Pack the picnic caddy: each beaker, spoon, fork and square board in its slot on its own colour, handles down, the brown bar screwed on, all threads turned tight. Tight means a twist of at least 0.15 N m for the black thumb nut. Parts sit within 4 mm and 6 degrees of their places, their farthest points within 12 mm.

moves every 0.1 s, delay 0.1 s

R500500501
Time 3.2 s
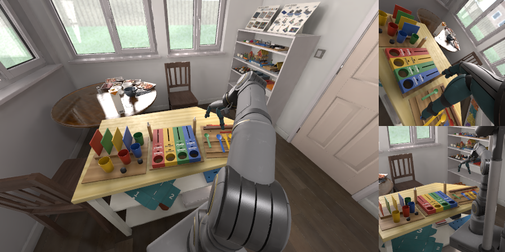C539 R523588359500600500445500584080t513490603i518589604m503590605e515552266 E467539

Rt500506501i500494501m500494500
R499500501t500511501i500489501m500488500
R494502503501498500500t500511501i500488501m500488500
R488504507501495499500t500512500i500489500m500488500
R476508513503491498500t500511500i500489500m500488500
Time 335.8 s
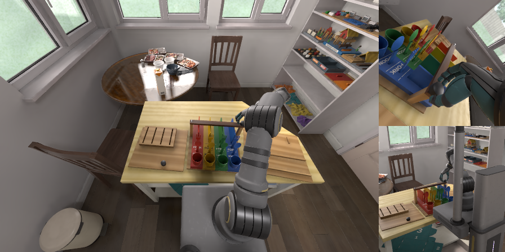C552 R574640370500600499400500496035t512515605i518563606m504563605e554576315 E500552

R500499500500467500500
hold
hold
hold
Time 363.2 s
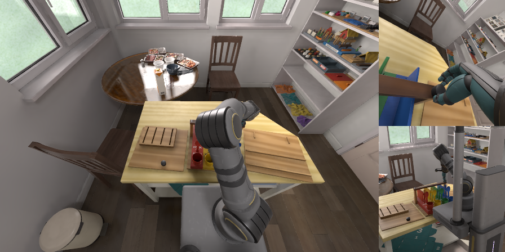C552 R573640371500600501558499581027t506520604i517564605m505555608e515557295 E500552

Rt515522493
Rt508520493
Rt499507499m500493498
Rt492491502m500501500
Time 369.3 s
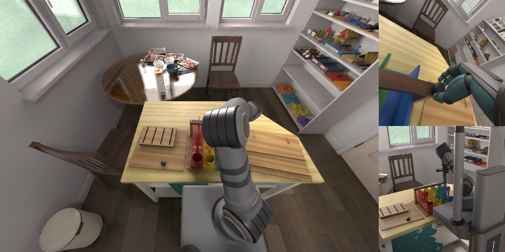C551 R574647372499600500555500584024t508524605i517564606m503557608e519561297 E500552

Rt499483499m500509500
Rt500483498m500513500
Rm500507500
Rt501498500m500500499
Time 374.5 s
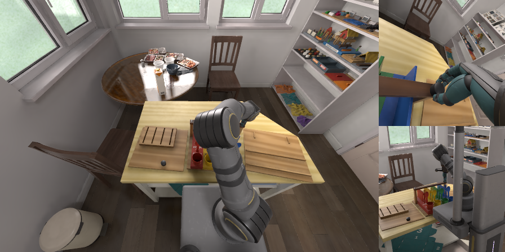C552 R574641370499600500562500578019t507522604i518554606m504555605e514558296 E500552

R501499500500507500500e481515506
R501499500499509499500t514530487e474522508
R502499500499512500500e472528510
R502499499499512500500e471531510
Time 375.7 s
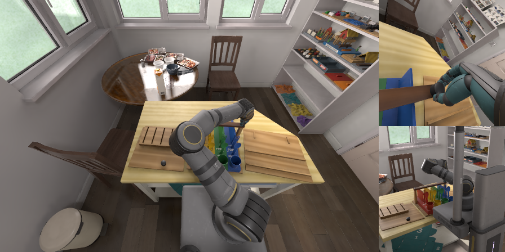C552 R574641370499600501577500563019t507522604i514554605m504554605e497579302 E500552

hold
Rt511517495i502490497m500496498
Rt499500500i499500500m501500500
Rt499499500i499501500m500501500
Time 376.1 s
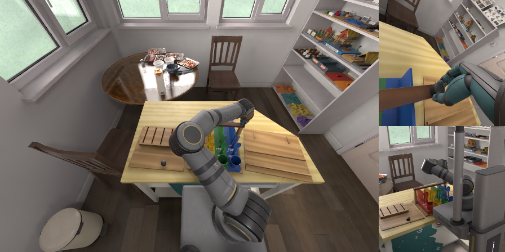C552 R574641370499600500577500564020t508522604i516555606m503554605e497579302 E500552

Rt500498500i499501500m500501500
Rt501498500i499501500m500502500
Rt501498500i499502500m500503500
Rt503493500i500508499m500508500
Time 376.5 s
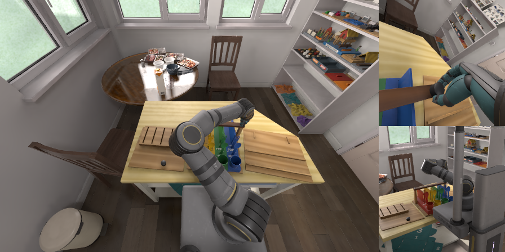C552 R574641370500600500578500563025t507519604i514557606m504556605e497579302 E500552

Rt504492500i501512499m500509500
Rt504494500i501508499
Rt503498500i501504500
Ri503500500
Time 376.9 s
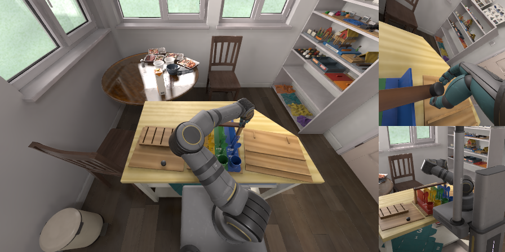C552 R574641370500600500578500563041t511512604i515567605m504565605e497580302 E500552

hold
Ri502499500
Rt501500500
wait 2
R501499500
R501498500
R501492500e498502499
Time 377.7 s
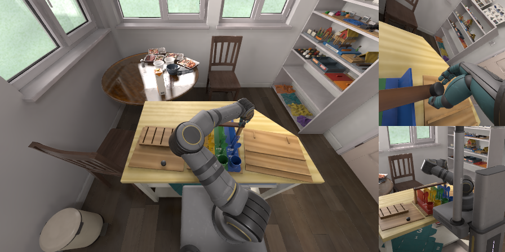C552 R574641370500600500578500563041t513512604i518566605m504566605e497579302 E500552

R499486501500499500500e497503499
R495480502500496500500e496500496
R490479504500493500500e498494494
R483484507500487501500
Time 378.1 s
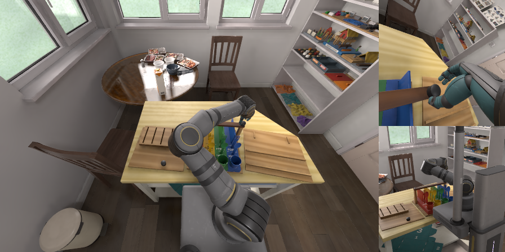C552 R573636371500600500577500564041t513512604i518566605m504566605e496580302 E500552

R476491509499482502500
R470497511499478502500
R467500511499477501500
R466500510500477501500
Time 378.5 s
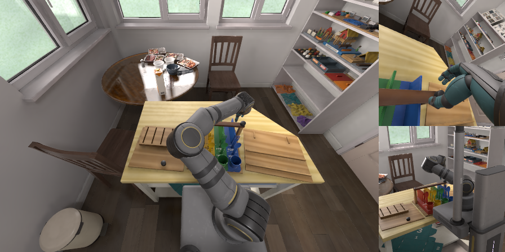C552 R563633374498600499559502581041t513512604i518566605m504566605e496574297 E500552

R465501508500476501500
R465500506501476502500
R464501505500476502500
R464500504501476502500
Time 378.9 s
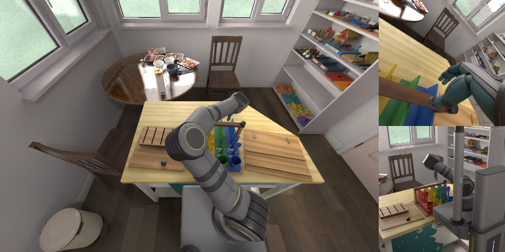C552 R553633376497600499538502593041t513512604i518566605m504566605e497570294 E500552

R463501503501476501500
R463500501501477501500
R463501500501477501500
R463501498501477501500
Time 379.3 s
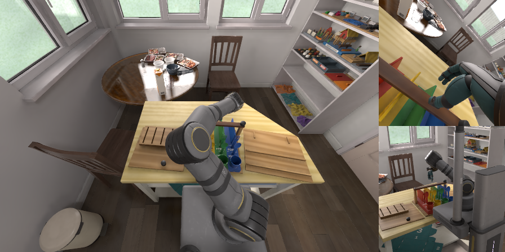C552 R540634377497600499511502599041t513512604i518566605m504566605e499565290 E500552

R463501497501476501500
R463501494502476501500
R462500493502476501500
R462501491502477501500
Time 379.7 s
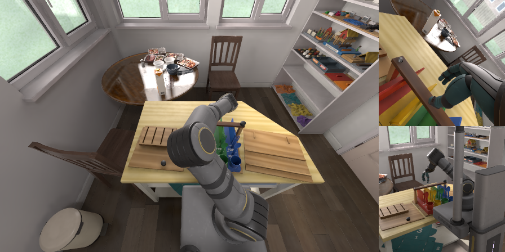C552 R525634375496600500480500598041t513512604i518566605m504566605e501560286 E500552

R462500490502477501500
R461501488502476501500
R462501487502476501500e501495491
R461503485502476500500
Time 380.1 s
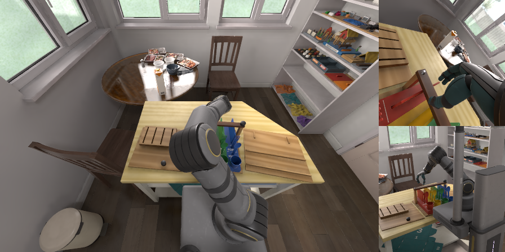C552 R514634372496600501457497590041t513512604i518566605m504566605e502558283 E500552

R462505483503477500500
R461509481503477500500
R462512479503477500500
R461516477502477500500
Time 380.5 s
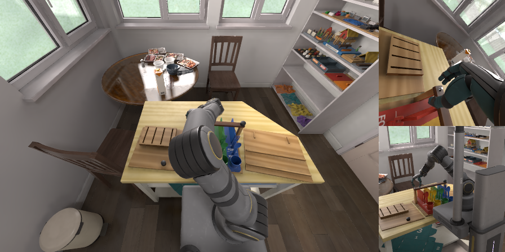C552 R499637365495600503432494573041t513512604i518566605m504566605e502556280 E500552

R462518475502477499500
R462521472502477499500e492503494
R462522469502477498500e490505492
R462525465501478497500e488506491
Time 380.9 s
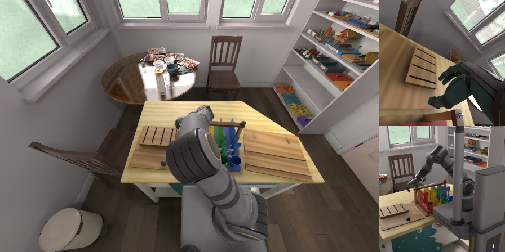C552 R486644356496600505415494552041t513512604i518566605m504566605e500557278 E500552

R462527461500479496500e488506489
R464528458499479496500e488506489
R466529455498480497500e488507489
R468528454497481498500
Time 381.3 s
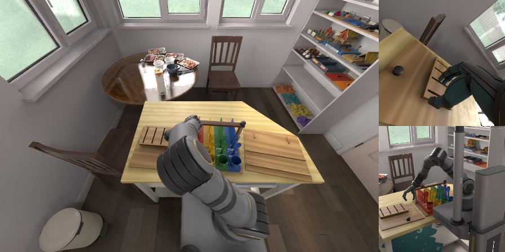C552 R473653342499600504404498529041t513512604i518566605m504566605e496559274 E500552

R470527454497482499500
R475522461497485499500
R482516470497488500500
R490509482
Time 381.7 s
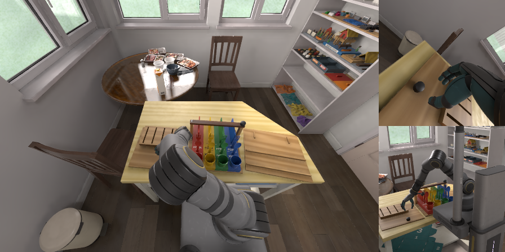C551 R465661329501600501401500512041t513512604i518566605m504566605e494560271 E500552

R496504491
R499501497
hold
hold
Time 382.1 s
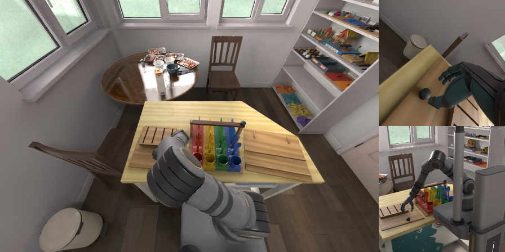C551 R462663325500600500400500508041t513512604i518566605m504566605e493561271 E500552

hold
R500506501
R500513501500499500500
R499524501e486518507
R499530501e483523509
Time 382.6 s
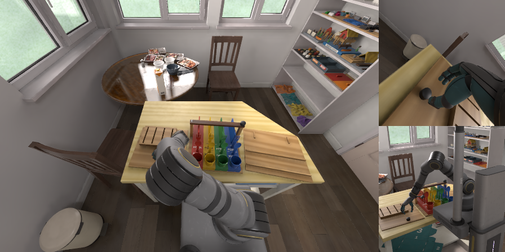C551 R462666326500600500400500507041t513512604i518566605m504566605e491564272 E500552

R499531501
R500526501
R501519501
R501512501
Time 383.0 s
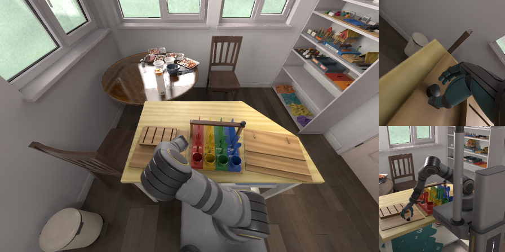C551 R462676326500600500400500507041t513512604i518566605m504566605e486570275 E500552

R501507500
R501503500
hold
hold
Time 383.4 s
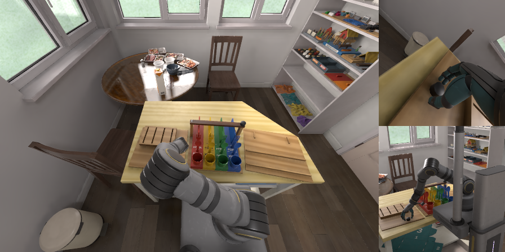C551 R462678326500600500400500507041t513512604i518566605m504566605e486572276 E500552

Rt500503500i500497500m500497500
Rt500505500i500495500m500495500
hold
Rt500504500i500495500m500495500
Rt500504500i500496500m500495500
Rt500504500i500496500m500495500
